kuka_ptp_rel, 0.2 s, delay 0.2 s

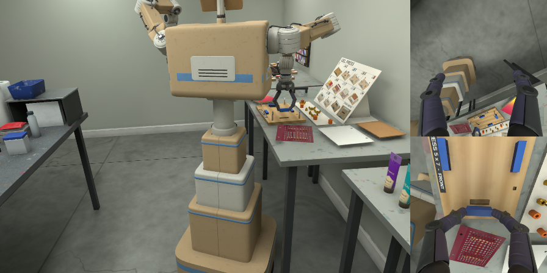R joints 102 34 -125 131 -62 -10 -113, 271 -249 897, -1 -1 -100, 40 -91 0, 44, tips 0 -30 146, 0 31 147. L joints 144 42 -143 89 -79 37 -64, 393 429 1130, 0 0 -100, 99 -12 0, 126, tips 0 75 146, 0 -74 147. Torso joints 553. Base. Camera -1275 -420 1412, 85 35 -40, 35 -93 -6

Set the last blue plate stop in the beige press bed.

R: PTP_REL {A1 -0.23, A2 0.09, A3 -0.12, A4 -0.13, A5 0.12, A6 -0.23, A7 -0.24}
R: GRIP(29.5)
